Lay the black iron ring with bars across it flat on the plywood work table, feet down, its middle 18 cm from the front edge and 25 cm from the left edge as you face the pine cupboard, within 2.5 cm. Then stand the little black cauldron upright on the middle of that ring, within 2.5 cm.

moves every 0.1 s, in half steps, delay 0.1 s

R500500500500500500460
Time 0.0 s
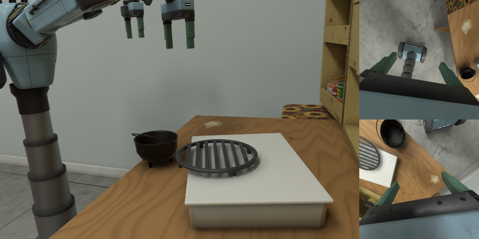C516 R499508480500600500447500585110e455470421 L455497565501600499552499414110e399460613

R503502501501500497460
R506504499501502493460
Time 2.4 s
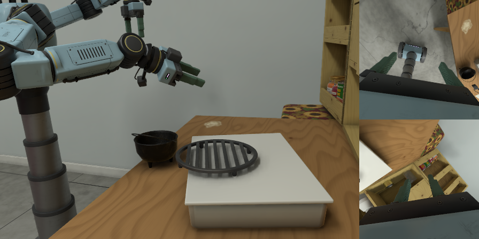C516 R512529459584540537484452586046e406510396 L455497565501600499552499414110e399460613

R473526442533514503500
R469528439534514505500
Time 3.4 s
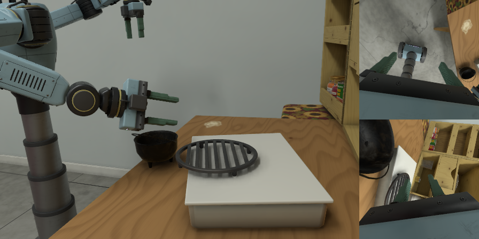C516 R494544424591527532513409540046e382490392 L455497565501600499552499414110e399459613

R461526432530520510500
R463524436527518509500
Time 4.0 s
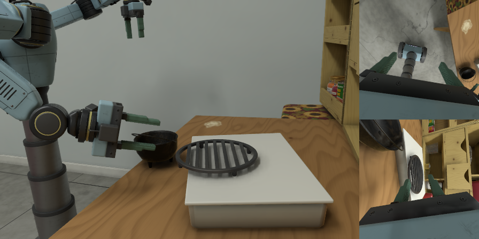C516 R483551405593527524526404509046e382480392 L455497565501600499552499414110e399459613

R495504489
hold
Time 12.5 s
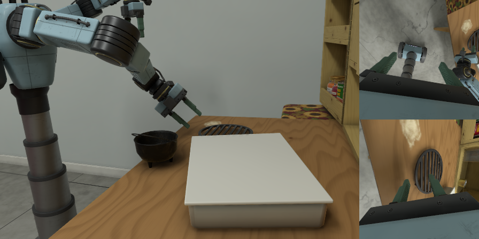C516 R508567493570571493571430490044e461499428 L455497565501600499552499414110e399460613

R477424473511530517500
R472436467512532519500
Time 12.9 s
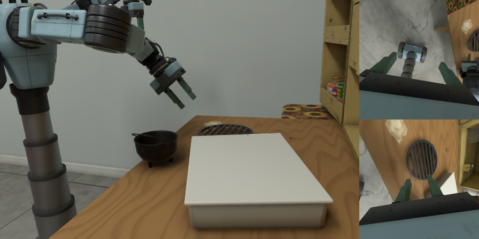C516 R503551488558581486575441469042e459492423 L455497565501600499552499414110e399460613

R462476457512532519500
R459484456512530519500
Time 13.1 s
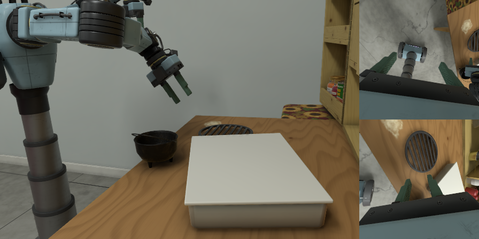C516 R499547483550585484574448457042e456490420 L455497565501600499552499414110e399460613

R458488454511530517500
R458494452511532517500
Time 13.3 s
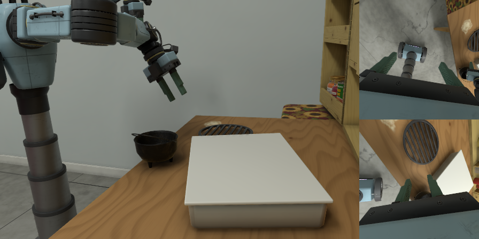C516 R494545478542589482572456447042e453489416 L455497565501600499552499414110e399460613

R456498453512532519500
R455502451512532519500
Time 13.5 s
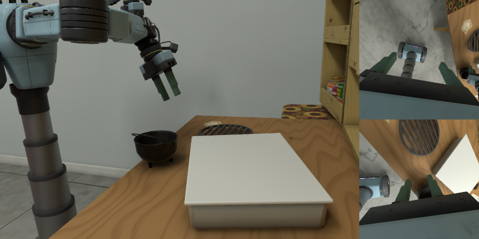C516 R490544473534592482568463436042e449488412 L455497565501600499552499414110e399460613

R454504449512532519500
R452510450512530519500
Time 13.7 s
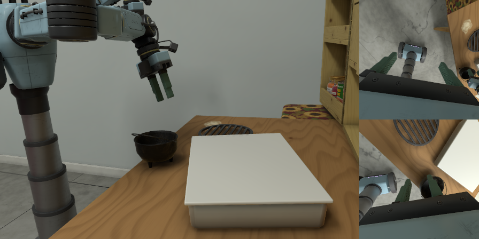C516 R485544468525595483562471427042e444486408 L455497565501600499552499414110e399460613

R452516450511528517500
R459518456509524513500
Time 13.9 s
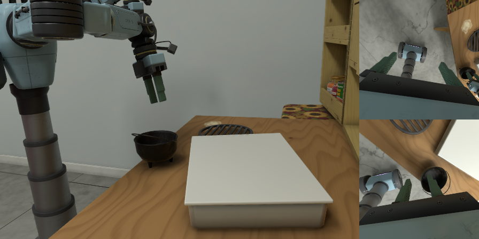C516 R479545462516598485554478419042e438485404 L455497565501600499552499414110e399460613

R468518465507518510500e457498477
R479512477504512507500e474506484
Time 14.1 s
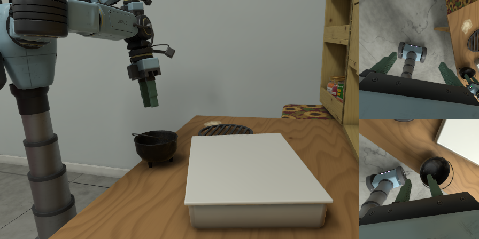C516 R475547457510599487547484413042e432484400 L455497565501600499552499414110e399460613

R487506488503506505500e486504494
R495502496e496498500
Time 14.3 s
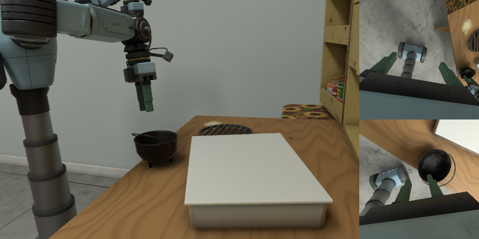C516 R472549455506599489543487411042e428484399 L455497565501600499552499414110e399460613

hold
hold
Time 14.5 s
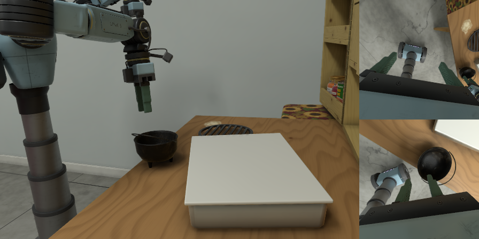C516 R471549454505599489543488410042e427484398 L455497565501600499552499414110e399460613

R504512498
R505526497
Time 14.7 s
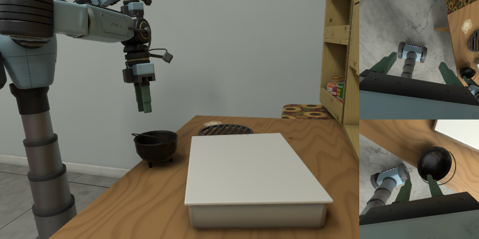C516 R471549454505599489543488410042e428484398 L455497565501600499552499414110e399460613

R508538498
R508548498
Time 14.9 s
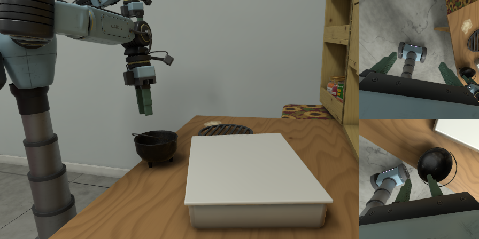C516 R472552454505599489543488410042e428484398 L455497565501600499552499414110e399460613

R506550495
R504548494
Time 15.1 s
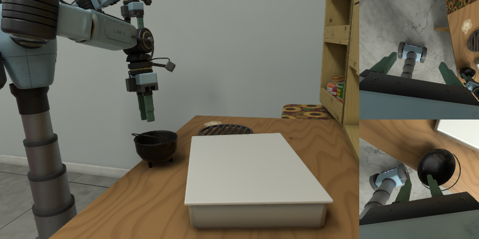C516 R473557454505599489543488411042e430484399 L455497565501600499552499414110e399460613

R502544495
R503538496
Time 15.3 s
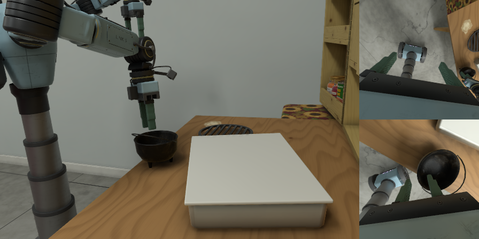C516 R473562453505599489543488410042e431485400 L455497565501600499552499414110e399460613

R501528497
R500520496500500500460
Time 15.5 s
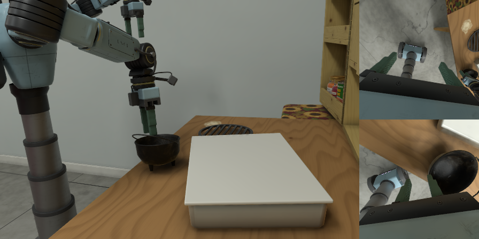C516 R474566453505599489543488410042e432485400 L455497565501600499552499414110e399460613

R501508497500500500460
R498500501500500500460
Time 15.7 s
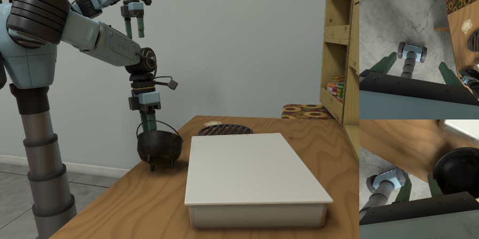C516 R474568452505599489543488411041e433485401 L455497565501600499552499414110e399460613

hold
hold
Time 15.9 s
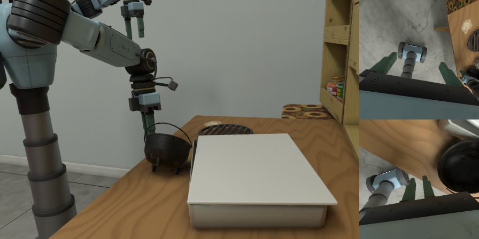C516 R474569452505599489543488411012e433485401 L455497565501600499552499414110e399460613

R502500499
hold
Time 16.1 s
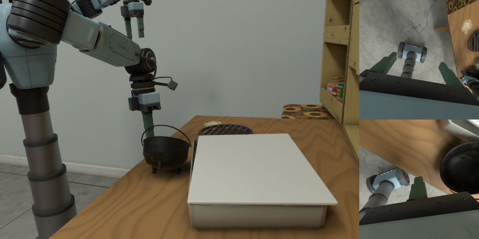C516 R474568452505599489543488411000e433485401 L455497565501600499552499414110e399460613

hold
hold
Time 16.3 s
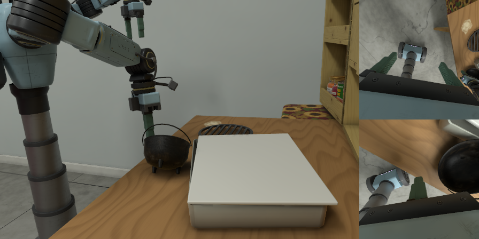C516 R474568452505599489543488410000e433485401 L455497565501600499552499414110e399460613

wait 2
R499498498497498499540
R501496497494494501540
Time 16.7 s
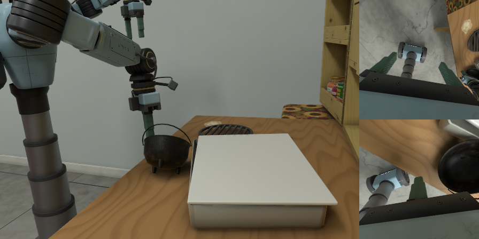C516 R474568452505599489543488411000e433485401 L455497565501600499552499414110e399460613

R504494494487486502534
R504490491481480503500
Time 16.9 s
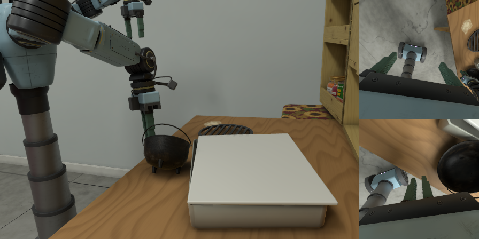C516 R474568452505599487545486412022e433485401 L455497565501600499552499414110e399460613

R503488489477478503500
R504486487473476505500
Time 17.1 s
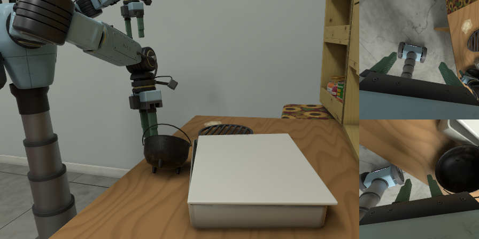C516 R474567451506598481551480416042e435486402 L455497565501600499552499414110e399460613

R504486487474474507500
R504486487473474509500
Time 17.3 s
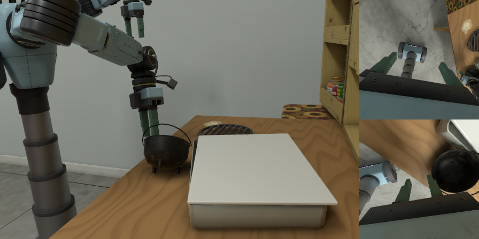C516 R475566449506596472559473424042e438486404 L455497565501600499552499414110e399460613

R504486487473476509500
R505484488473476509500
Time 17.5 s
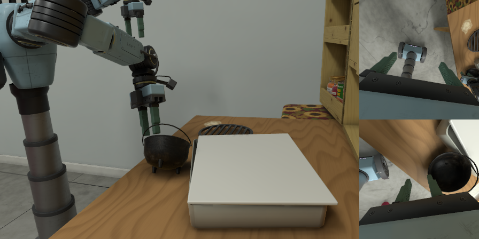C516 R475564448507593463567468433042e440487405 L455497565501600499552499414110e399460613

R505486488476478510500
R503488489479480511500
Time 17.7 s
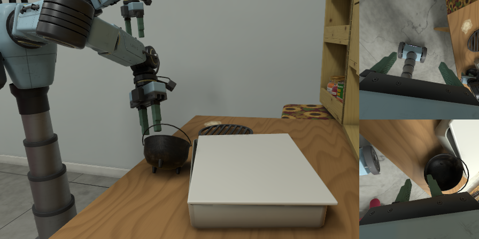C516 R476562446507589454574464443042e443488407 L455497565501600499552499414110e399460613

R502490490482484509500
R502492495486490507500
